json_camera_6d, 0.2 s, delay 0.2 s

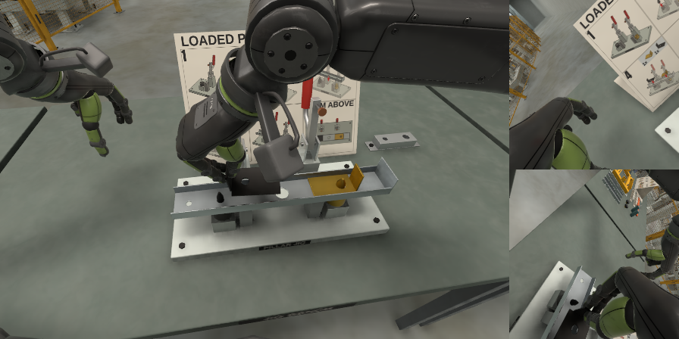R -45 3 364, 15 46 88, -99 10 12, 0, tips 15 38 124, 23 51 126, 5 51 125, -10 43 56, -22 42 51. L -261 -69 452, -1 69 73, -2 73 -69, 77, tips 15 -1 124, 24 -93 125, 6 -93 126, -10 -40 66, -21 -39 60. Base. Head 11 47. Camera 447, 0 -68 -73
{"right": {"position": [-0.045, 0.003, 0.364], "rotation": [0.035, 0.884, -0.465, -0.987, 0.103, 0.121], "gripper": 0.000, "thumb": [0.015, 0.038, 0.124], "index": [0.023, 0.051, 0.126], "middle": [0.005, 0.051, 0.125], "ring": [-0.010, 0.043, 0.056], "little": [-0.022, 0.042, 0.051]}, "left": {"position": [-0.261, -0.069, 0.452], "rotation": [1.000, 0.019, -0.007, -0.019, 0.728, -0.685], "gripper": 0.077, "thumb": [0.015, -0.001, 0.124], "index": [0.024, -0.093, 0.125], "middle": [0.006, -0.093, 0.126], "ring": [-0.010, -0.040, 0.066], "little": [-0.021, -0.039, 0.060]}, "base": [0.000, 0.000, 0.000], "head": [0.192, 0.823]}

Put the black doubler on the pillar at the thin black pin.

{"right": {"position": [-0.087, 0.015, 0.369], "rotation": [0.140, 0.887, -0.440, -0.981, 0.184, 0.060], "gripper": 0.000, "thumb": [0.016, 0.059, 0.115], "index": [0.021, 0.041, 0.121], "middle": [0.005, 0.042, 0.121], "ring": [-0.010, 0.043, 0.056], "little": [-0.022, 0.042, 0.051]}, "left": {"position": [-0.261, -0.069, 0.452], "rotation": [1.000, 0.019, -0.008, -0.019, 0.728, -0.685], "gripper": 0.077, "thumb": [0.015, -0.001, 0.124], "index": [0.024, -0.093, 0.125], "middle": [0.006, -0.093, 0.126], "ring": [-0.010, -0.040, 0.066], "little": [-0.022, -0.039, 0.059]}, "base": [0.000, 0.000, 0.000], "head": [0.193, 0.823]}
